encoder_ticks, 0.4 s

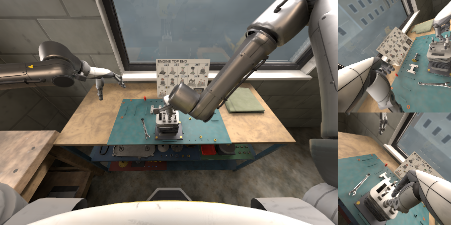R joints 117 36 -127 138 33 -56 135, 491 6 225, 0 -1 -100, 96 26 0, 0, tips 17 38 134, 18 61 134, 7 47 71, -11 45 62. L joints 74 89 -76 129 77 -44 30, 580 289 296, 0 0 -100, -81 58 0, 104, tips 8 13 132, 25 -115 134, 7 -115 134, -11 -116 130. Torso joints 826. Base. Head 0 50. Camera 132 6 670, 64 0 -77, 0 -100 0
3382,2462,598,3618,2429,1408,3579,0,17,38,134,18,61,134,7,47,71,-11,45,62,2891,3056,1184,3520,2923,1545,2390,104,8,13,132,25,-115,134,7,-115,134,-11,-116,130,826,0,0,2048,2047,2617

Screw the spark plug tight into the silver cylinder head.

3343,2574,542,3472,2138,1931,3159,4,16,36,134,17,65,135,7,47,71,-11,44,62,2891,3058,1184,3519,2927,1547,2385,104,8,13,132,25,-115,134,7,-115,134,-11,-116,130,825,0,0,2048,2047,2617
